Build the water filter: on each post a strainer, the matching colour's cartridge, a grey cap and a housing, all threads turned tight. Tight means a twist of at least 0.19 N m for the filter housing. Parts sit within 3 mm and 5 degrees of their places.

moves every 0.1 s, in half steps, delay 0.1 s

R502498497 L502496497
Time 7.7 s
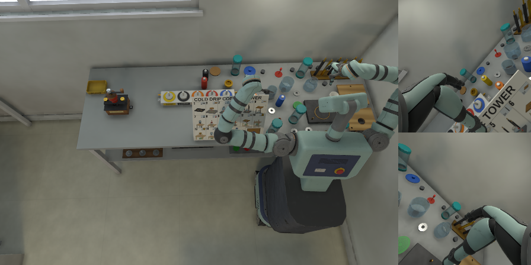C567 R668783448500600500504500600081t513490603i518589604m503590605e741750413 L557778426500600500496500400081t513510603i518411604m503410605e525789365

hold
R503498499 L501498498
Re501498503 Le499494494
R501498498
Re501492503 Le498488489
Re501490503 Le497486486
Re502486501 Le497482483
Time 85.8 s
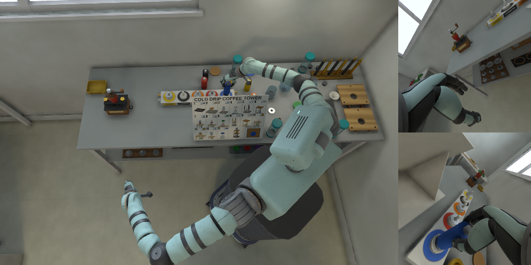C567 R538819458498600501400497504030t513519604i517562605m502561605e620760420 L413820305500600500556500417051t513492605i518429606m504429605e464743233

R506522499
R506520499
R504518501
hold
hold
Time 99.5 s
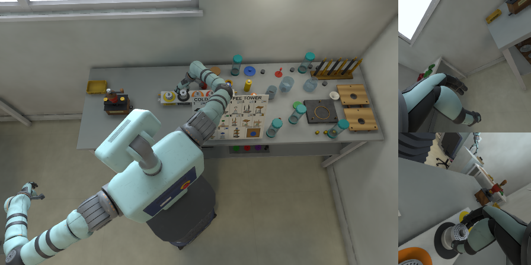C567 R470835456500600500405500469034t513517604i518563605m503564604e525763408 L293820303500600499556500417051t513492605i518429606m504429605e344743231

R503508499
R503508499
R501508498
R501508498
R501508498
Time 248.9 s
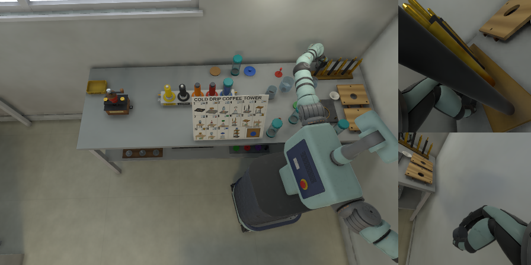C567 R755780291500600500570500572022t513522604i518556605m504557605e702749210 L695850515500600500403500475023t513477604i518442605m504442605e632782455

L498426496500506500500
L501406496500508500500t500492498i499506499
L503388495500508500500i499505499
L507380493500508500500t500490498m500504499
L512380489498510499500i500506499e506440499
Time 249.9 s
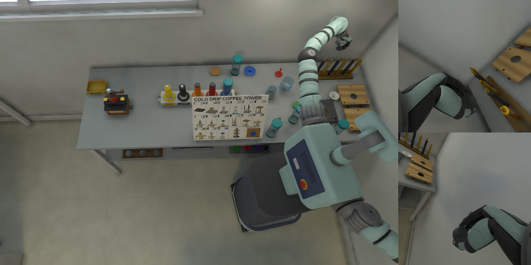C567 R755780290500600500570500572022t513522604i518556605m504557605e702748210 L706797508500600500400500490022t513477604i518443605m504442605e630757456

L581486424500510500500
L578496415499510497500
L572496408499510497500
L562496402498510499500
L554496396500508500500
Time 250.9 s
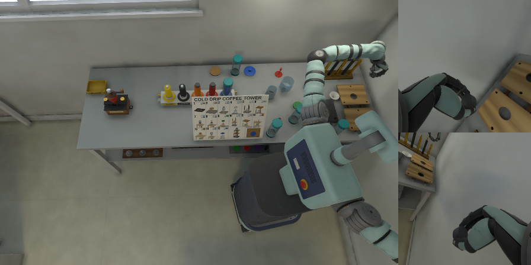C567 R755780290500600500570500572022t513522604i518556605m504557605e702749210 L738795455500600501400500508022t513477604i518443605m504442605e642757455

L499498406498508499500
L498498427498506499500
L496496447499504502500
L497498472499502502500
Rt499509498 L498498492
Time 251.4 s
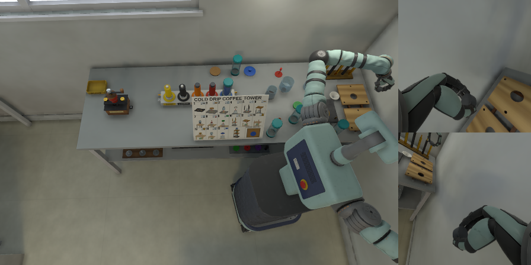C567 R755780290500600500570500572022t513522604i518556605m504557605e702749210 L739795434500600501401500513022t513477604i518443605m504442605e644757455

Li499507498
hold
hold
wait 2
L497498501
hold
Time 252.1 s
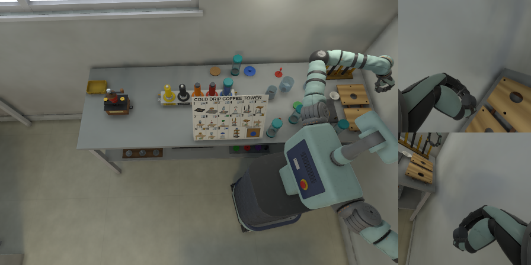C567 R755780290500600500570500572022t512522604i518556605m504557605e702749210 L739795434500600500401500513022t513477604i517443605m504443605e644757455

Rt502510498
hold
hold
B497500503
B490498513
B480496526
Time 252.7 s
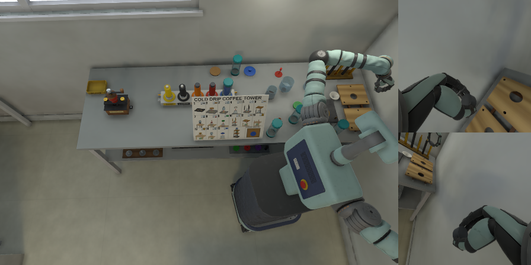C567 R755780290500600500570500572022t512522604i518556605m504557605e702749210 L738795434500600500401500513022t513477604i517443605m504443605e643757455

B470495539
B461493551
B454491560
B448489566
B445488570
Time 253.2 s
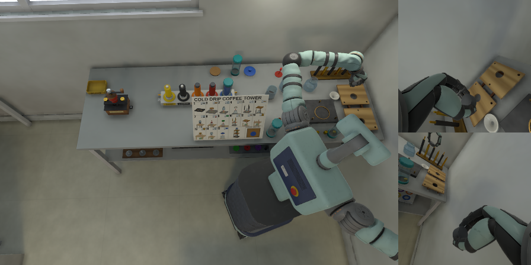C567 R740780306500600500557500582022t512522604i518556605m504557605e702748217 L700795445500600500400500497022t513477604i517443605m504443605e603757449

L502496494 B445488572
B447489570
B450489566
B455490559
B462493549
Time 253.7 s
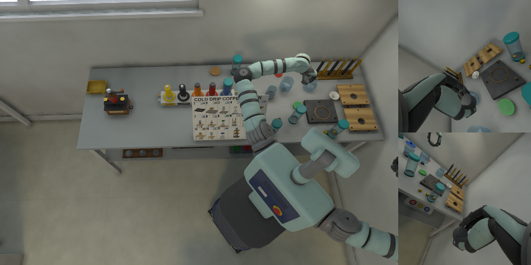C567 R713780324500600500533500594022t512522604i518556605m504557605e700749229 L637795447500600500405500470022t513477604i517443605m504443605e543758426

B471495538
B481496525
B491498512
B498503506
B499508512
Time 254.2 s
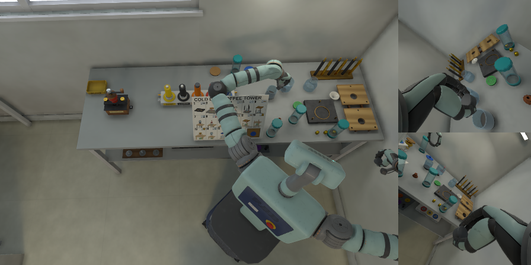C567 R698780329500600500520500598022t512522604i518556605m504557605e697749234 L607795442500600500409500458022t513477604i517443605m504443605e517758409

Lt500490497 B498514523
B496520534
B493526544
B491531552
B491535560
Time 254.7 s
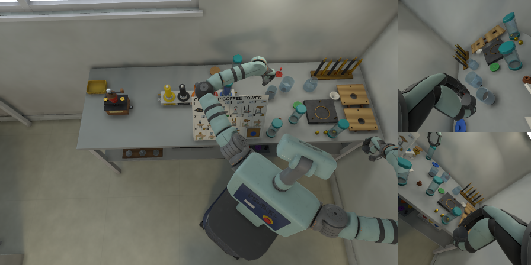C567 R686780348500600500510500599022t512522604i518556605m504557605e694748252 L584795450499600500414500449022t512478604i517443605m504443605e496757408

B490539566
B488541571
B487543574
B487544577
B487545577
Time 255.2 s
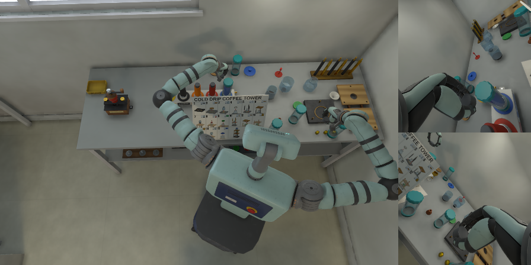C567 R650780382500600500487500599022t512522604i518556605m504557605e677748295 L527795458500600500428500430022t512478604i517443605m504443605e446757394

B488544575
B488542573
B489539568
B490536562
B491532555
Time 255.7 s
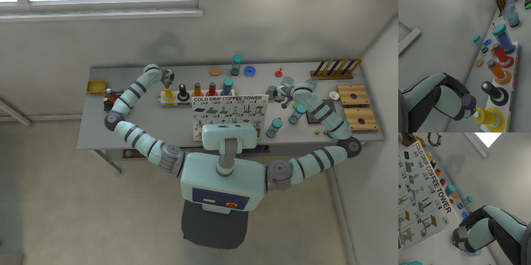C567 R589780413500600500457500590022t512522604i518556605m504557605e647748336 L448795447500600500453500412022t512478604i517443605m504443605e397757365

B493528547
B495522538
B496516528
B497510517
B499504507
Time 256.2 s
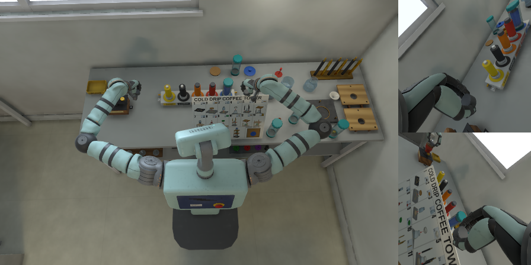C567 R555780421500600500443500582022t512522604i518556605m504557605e624749355 L411795432500600500468500405022t512478604i517443605m504443605e373758342

hold
hold
hold
hold
hold
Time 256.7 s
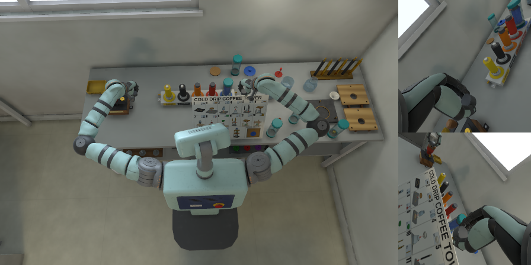C567 R552780422500600500441500581022t512522604i518556605m504557605e622749357 L408795430500600500470500405022t512478604i517443605m504443605e371758340

hold
hold
hold
R472498510500498500500
R440498523500496500500
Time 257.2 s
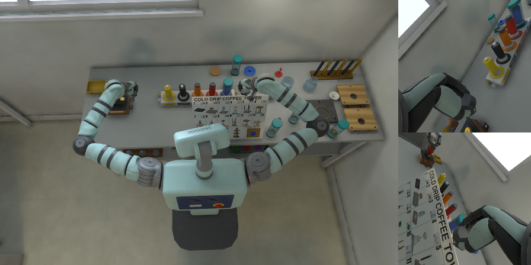C567 R552780422500600500441500581022t512522604i518556605m504557605e622749357 L408795430500600500470500405022t512478604i517443605m504443605e371758340

R416498533500496500500
R402500541500494500500t502510498m499497499
R396502542502492501500 Lt501491498m500505498
R395504539502492501500
R395506539502494501500
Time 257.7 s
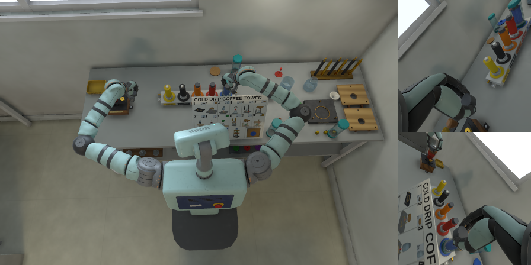C567 R531780431500600499437501578022t513522604i518556605m503557605e605752376 L407795430500600500470500405022t512478604i517443605m504443605e371757340

R396510542502494501500
R397514540502494501500
R397518540503494502500
R399524541503494502500
R402530541502494501500
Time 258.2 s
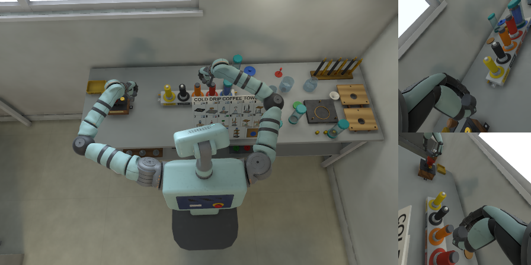C567 R502784443500600499432501574022t513522604i518556605m502557605e578755390 L407795430500600500470500405022t513478604i517444605m503443605e371757340

R407542537503494499500
R413552534503492502500t500510497i500493498m501497499
R431560529503494502500
R451566520503496502500
R473560511503496502500
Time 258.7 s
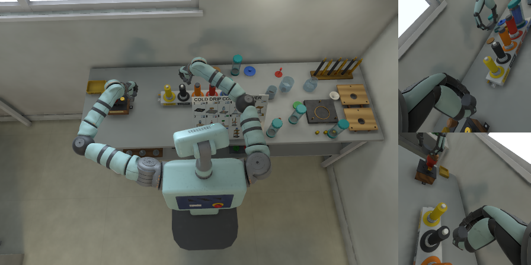C567 R474798454500600499427501569021t513522604i518556605m503557605e547762392 L407795430500600500470500405022t513478604i517444605m503443605e371757340

R492548504
R500526500502498501500
hold
hold
hold
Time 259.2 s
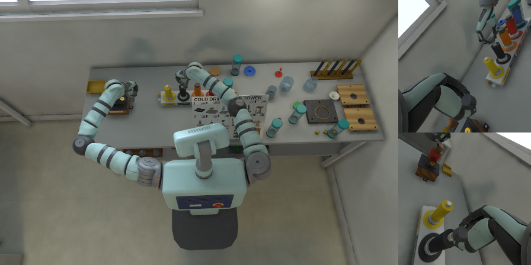C567 R470809457500600500425500567021t513522604i518556605m503557605e541768391 L407795430500600500470500405022t513478604i517444605m503443605e371757340

hold
hold
R505496496
hold
hold
R503496495
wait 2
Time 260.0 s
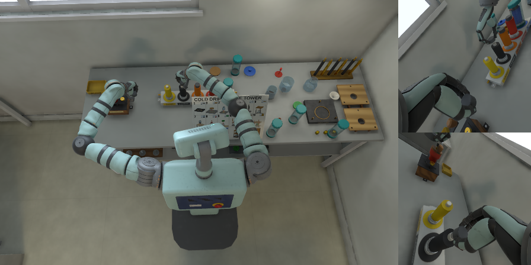C567 R470809457500600500425500567021t513522604i518556605m503557605e541768391 L407795430500600500470500405022t513478604i517444605m503443605e371757340

R503500492
R504506491
R504508493
R503508495
R502508497
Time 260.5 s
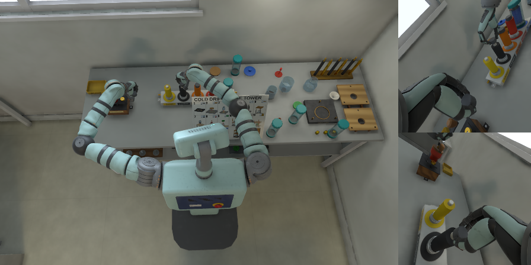C567 R470811456500600500426500567021t513522604i518556605m503557605e542769391 L407795430500600500470500405022t513478604i517444605m503443605e371757340

R502508497
R502508497 Lt500490498i500507498m500503499
R502508497
hold
R505504496
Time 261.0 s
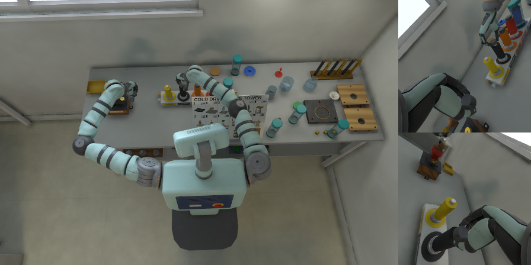C567 R470813456499600500425499567021t513523604i518556605m503557605e542770391 L407795430500600500470500405022t512478604i518444605m503443605e371757340

hold
hold
R504500498t500507498i500495499m500497499
R504496498t500502500i500498500m500499500
Rt500499500i500501500m500501500
Rt500499500i500501500m500502500
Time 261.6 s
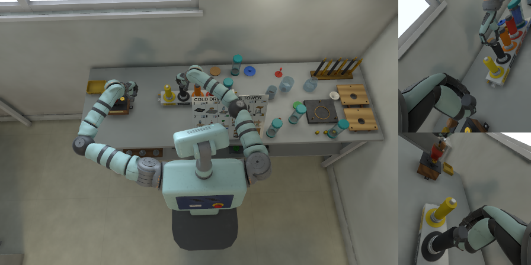C567 R470813456500600500425500567022t513522604i519557605m503557605e542770391 L407795430500600500470500405022t512478604i518444605m503443605e371758340

Rt500499500i500502500m500502500
R503494495t500498500i500502500m500503500
R502482497t500495500i500505500m500505500
R503470499t500502500i499497500m501497500
R503476499t500504500i499494500
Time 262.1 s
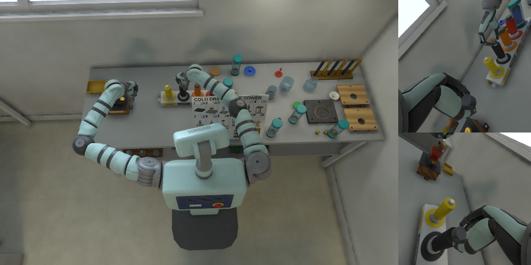C567 R470811456500600500426500567030t512518604i519561606m503562605e542769391 L407795430500600500470500405022t512478604i518444605m503443605e371757340

R502486497i499494500
Rt500504501i500494500m500495500 Lt502489498
Rt500503500i500494500m500495500
Rt500504500i500494500m500495500
Rt500505500i500494500m500495500
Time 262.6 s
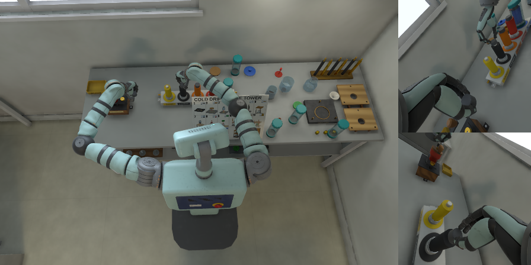C567 R470809456500600500425500567015t513524605i518551606m504553605e542768391 L407795430500600500470500405022t513478605i518444605m503443605e371757340

Ri500494500m500495500
Rt500504500i500493500m500495500
Rt500505500m500495500
Rt500505500i500496499m500495500
R504502498t500505500m500495500
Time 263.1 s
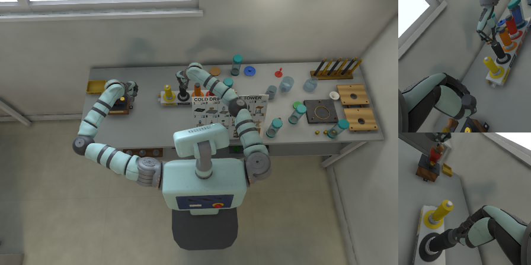C567 R470809456500600500425500567001t513531605i518543606m504546605e542768391 L407795430500600500470500405022t513478605i518444605m503443605e371757340

R504506498t500505500
R503510495t501508497i499495498m500498498
R502514497t502522490i498485493m500493496
R503514499t505533480i497478487m501489493
R504516498t506534478i497476486m501489494
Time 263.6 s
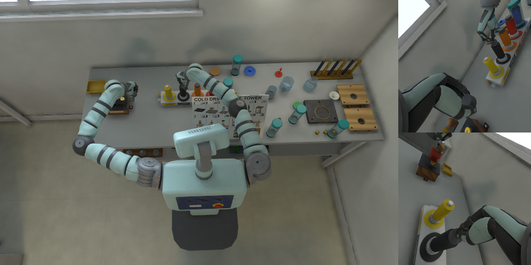C567 R470810456499600500425499567000t512536604i518541605m504541604e542769391 L407795430500600500470500405022t513478605i518444605m503443605e371757340

R505516496t507531480
R504516498i497481488
hold
hold
hold
